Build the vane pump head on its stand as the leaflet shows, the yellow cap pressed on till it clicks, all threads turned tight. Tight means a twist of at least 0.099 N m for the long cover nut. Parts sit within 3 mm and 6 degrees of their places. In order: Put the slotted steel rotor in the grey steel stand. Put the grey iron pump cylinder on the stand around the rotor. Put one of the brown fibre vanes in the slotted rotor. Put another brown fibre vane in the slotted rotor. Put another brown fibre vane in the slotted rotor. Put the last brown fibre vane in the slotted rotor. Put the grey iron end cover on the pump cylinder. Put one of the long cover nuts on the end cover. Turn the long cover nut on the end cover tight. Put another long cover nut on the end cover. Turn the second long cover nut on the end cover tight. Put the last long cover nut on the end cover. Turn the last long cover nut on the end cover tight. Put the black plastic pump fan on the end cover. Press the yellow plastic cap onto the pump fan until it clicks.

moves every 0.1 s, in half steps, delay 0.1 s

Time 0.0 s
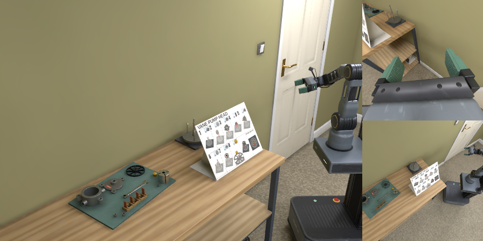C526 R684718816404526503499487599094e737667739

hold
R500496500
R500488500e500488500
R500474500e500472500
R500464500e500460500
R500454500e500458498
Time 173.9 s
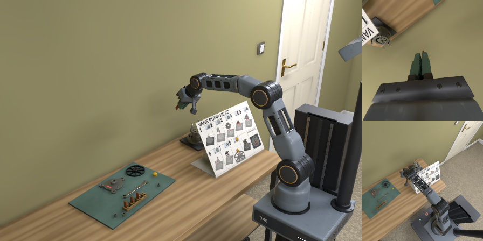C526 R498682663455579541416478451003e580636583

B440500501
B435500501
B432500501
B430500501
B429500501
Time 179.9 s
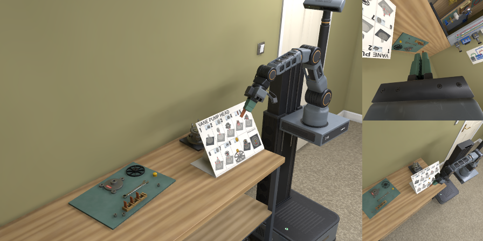C526 R572682648453579461537477410003e663636719

B435501495
B436501496
B440501497
B447502497
B455502498
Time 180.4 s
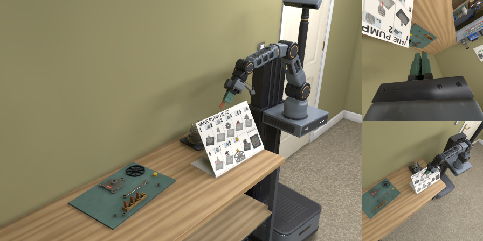C526 R548682677453579461537477410003e638636749

B464502500
B475502502
B488502502
hold
hold
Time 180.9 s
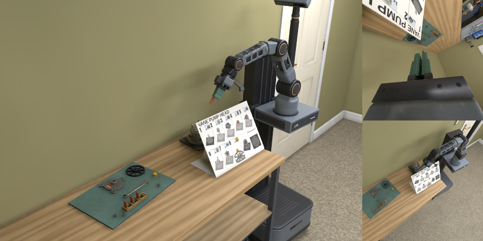C526 R541682686453579461536477410003e630636758

hold
hold
hold
R500484503 B500500500
R499474510503502497500
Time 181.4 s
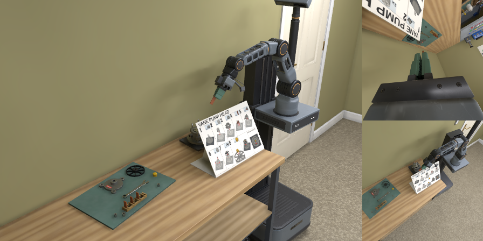C526 R542682685453579461537477410003e631636758

R495490526504506490500
R491524544508510483500
R484560568514514477500
R481586585517518472500
R480600592518520467500
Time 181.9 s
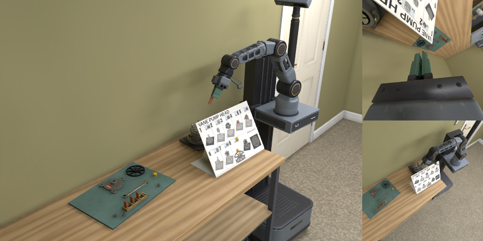C526 R539690699464589473523481405003e627637760

R480604595519520466500
R481604596518520467500
R481604596519522469500
R481604594518520470500
R481604588515516473500
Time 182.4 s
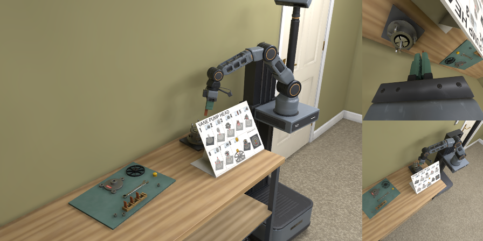C526 R533718725490599494500494400003e613645762

R481604579511512480500
R484598568507508490500
R488578550504504496500
R492552531
R497524514
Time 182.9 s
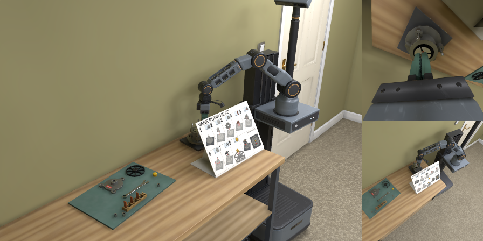C526 R530740741500600500494500400003e603653764

R500506503
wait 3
R500500500
hold
hold
R500502500
R501506499
R501510499
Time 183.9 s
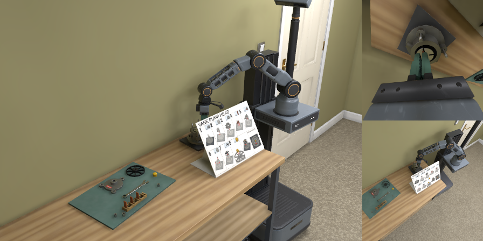C526 R529742742500600500494500400003e602655764

R501512499500500497500
R500512500
R499512499
R500510500
R500510500
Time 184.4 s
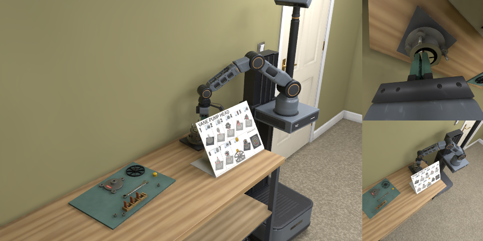C526 R530745741501600500494500400003e601656764

R500512500
R500512500
R500512500
R500510500
R500510500
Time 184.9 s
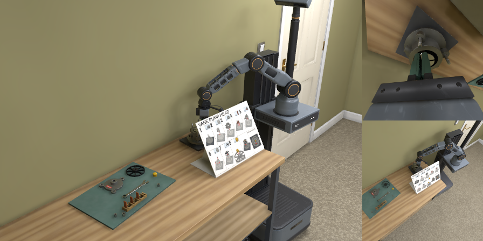C526 R530748741501600500494500400003e600658764

R500512500
R500512500
R500512500
R500510500
R500510500
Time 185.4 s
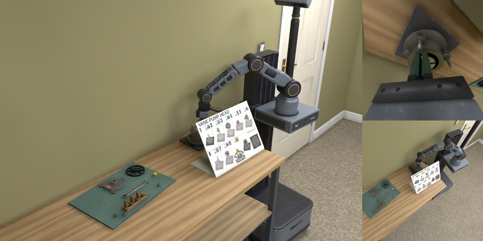C526 R529751741501600500494500400003e599659763

R500512500
R500512500
R497510500
R497508500
hold
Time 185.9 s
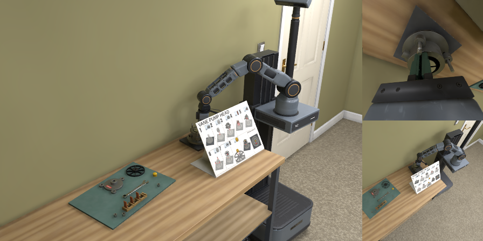C526 R529754741501600500494500400003e598661763

hold
hold
R500498500500500500510
hold
hold
R500500500
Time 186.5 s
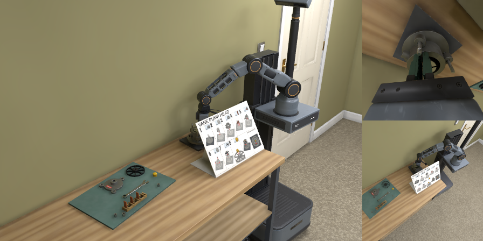C526 R529755741501600500494500400011e598661763

hold
hold
hold
hold
R500478500
R501452499
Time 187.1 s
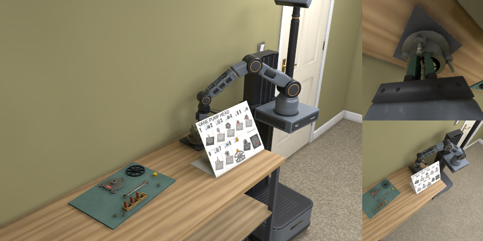C526 R529753741501600500494500400013e598660763

R504422499
R506402497500498503500
R510392490497496506500
R518392481496494507500
R528402471494490509500
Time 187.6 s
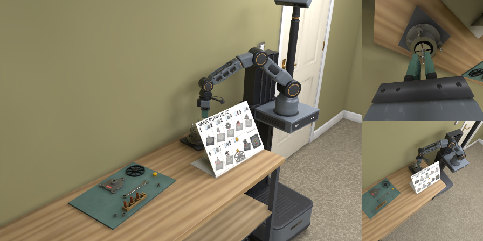C526 R531731740498600499496499400013e605651765

R535412464493488513500
R543422456492484517500
R552432447490480521500
R560446436488478524500
R568454427485476527500
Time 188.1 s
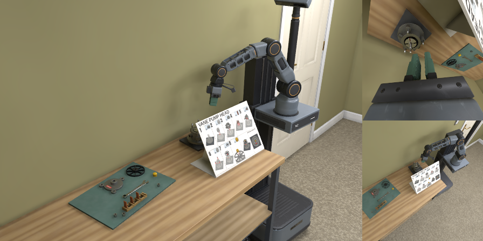C526 R542709728483598490511492401013e623637766

R578464417483472531500
R584474411482468533500
R587484408481468534500
R584492414482470533500
R566518433486476526500
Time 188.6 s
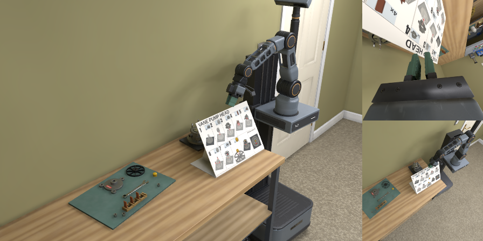C526 R564702705461586467541484410013e644629770

R543542453489482517500
R522552474494490509500
R508546491
R501526499
hold
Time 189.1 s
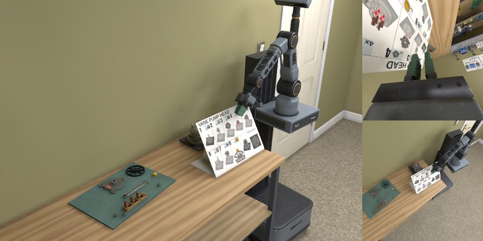C526 R572712697455579457552484416013e646628769

R500502500
hold
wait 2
B503500500
B512500501
B525500503
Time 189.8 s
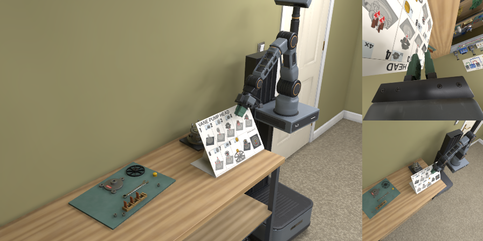C526 R572712696456579457552484416013e647628767

R504500496 B537500505
B547500506
B555500506
B561500507
B563500508
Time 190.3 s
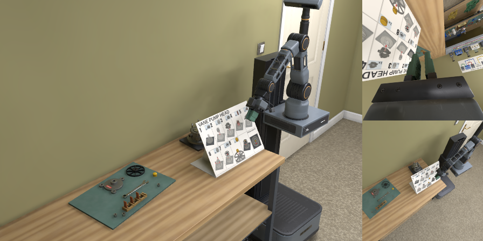C526 R587712679456579456554484417013e660628752

B562501509
B559501508
B553500505
B543500503
B532500504
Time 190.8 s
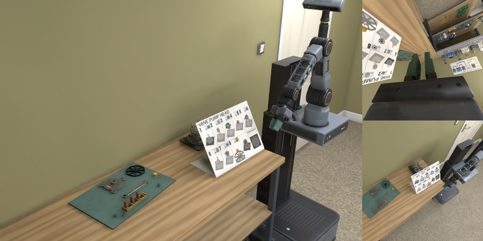C526 R612712652457579456556484419013e682628728

B520500503
hold
B503500495
B505500488
B509500480
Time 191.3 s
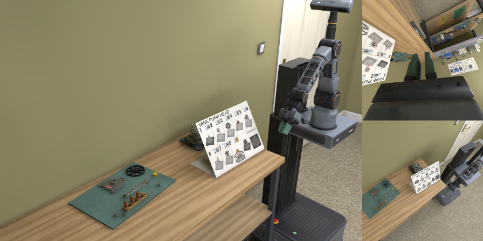C526 R618712645458579455556484419013e689628721

B513500474
R499500501 B517499467
B521499460
R500500500 B524499454
B527499449
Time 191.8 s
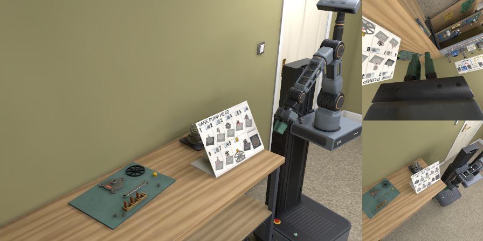C526 R613712648453579460547484413013e691628715

B530498442
B533498437
B535498433
B538498430
B540497425
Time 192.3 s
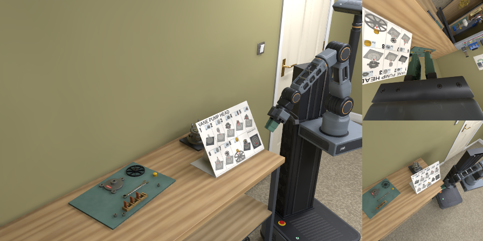C526 R603712654446579471527484405013e694628703

R500500500 B541497421
B542497419
B543497419
B544496417
R498500500 B545496416
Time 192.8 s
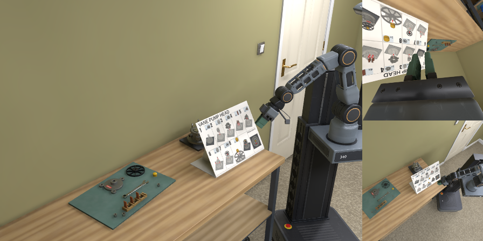C526 R592712666439579488498484401013e693628686

B545496417
B544496418
B543496418
B542496421
B541497424
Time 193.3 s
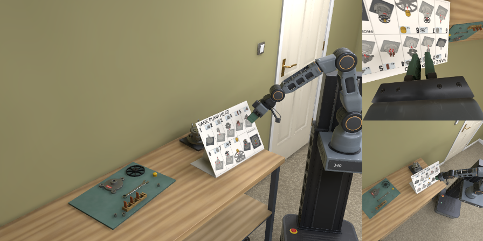C526 R585712682439579508467484407013e687628668

B540497427
B538497429
B535497433
R500500500 B533497439
B530498444
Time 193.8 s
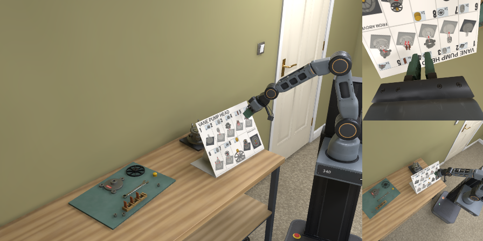C526 R583712698444579526441484421013e675628653

B527498450
R500500500 B524498455
B521498461
B517498468
R500500500 B514499475
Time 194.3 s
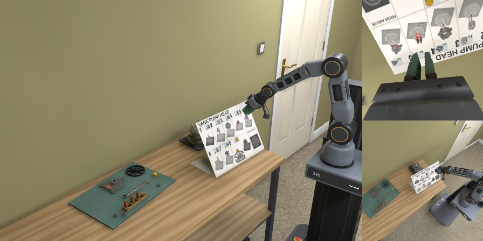C526 R584712707450579536428484433013e668628647

B510499481
B506499487
R500500500 B503499493
B504499497
R499500498 B510499498
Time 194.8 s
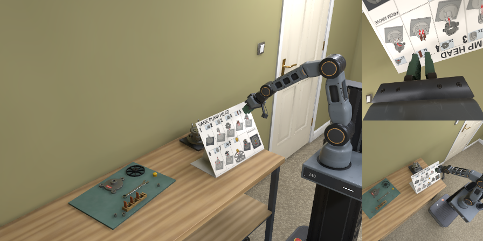C526 R584712709451579538425484436013e666628646

B519499499
B528499503
B535499507
B542500509
B549500510
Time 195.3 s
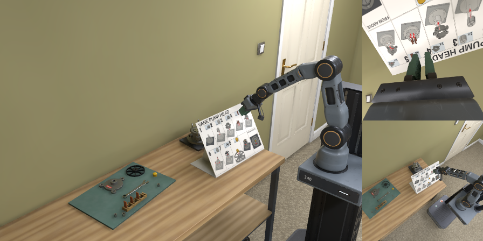C526 R577712703452579539423484438013e658628638

B555501509
B560501508
B565501508
B568501507
B570502506
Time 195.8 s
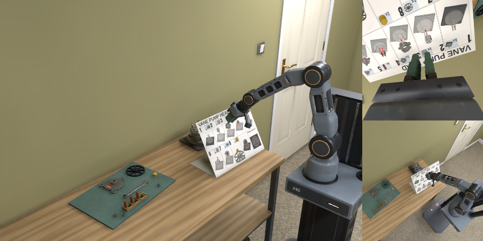C526 R556712680452579538424484437013e637628616

B571502505
B571502503
B570502501
B569502501
B566501499
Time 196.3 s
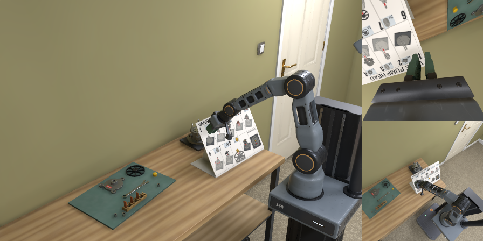C526 R529712650451579538425484436013e611628587

B562501498
B557501498
B551501499
B545501498
B538501498
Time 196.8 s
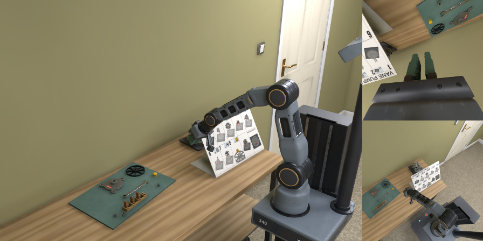C526 R507712625451579538425484436013e589628563

B530501498
B522501498
B514501498
hold
hold
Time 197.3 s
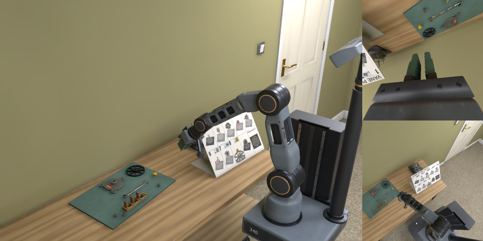C526 R497712614451579538425484436013e579628552

hold
hold
hold
hold
hold
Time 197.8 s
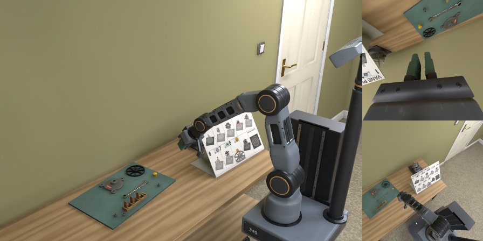C526 R497712615451579538425484436013e579628552

hold
hold
hold
R499486498 B500500500
R493474498499498498500
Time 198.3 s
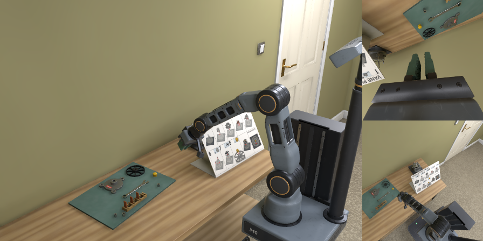C526 R497711614451579538425484436013e580628552

R480482490497496492500
R464504485493494488503
R443538478488492481500
R427564470486488475500
R418580464484486472500
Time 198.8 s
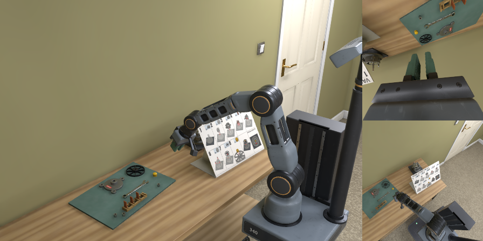C526 R488714610459586530427488433016e574630554

R415582464483486470500
R415582464483486470500
R415582464483486470500
R417582463484486472500
R418582464484486472500
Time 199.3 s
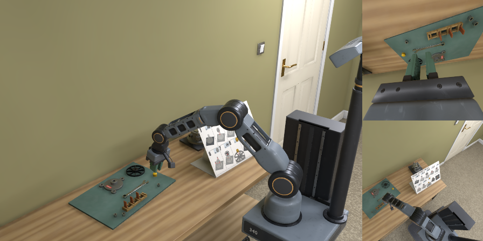C526 R465736601483598511434497425016e546648563

R424580470486488475500
R434576480488490481500
R457560490493494490500
R476542498498498497500
R490518503
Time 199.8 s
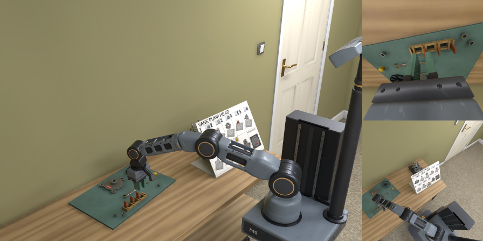C526 R448755595500600500441500419016e525681566

hold
R498498501
hold
hold
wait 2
R500516500
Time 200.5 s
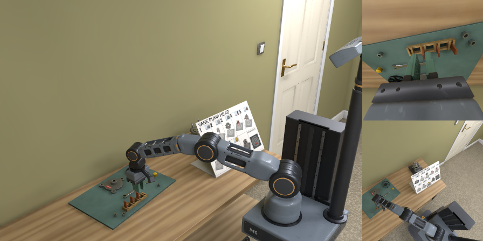C526 R448757595500600500441500420016e524684566

R498530501
R498536501
R500532500
R500520500
hold
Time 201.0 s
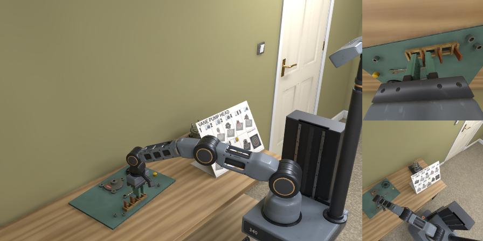C526 R448764595500600500441500420016e523689567

hold
R502498499500498500484
hold
hold
hold
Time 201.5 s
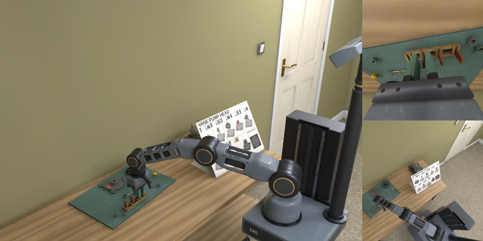C526 R447764595500600500441500419016e523689567

hold
hold
hold
hold
R500480500
R500454500
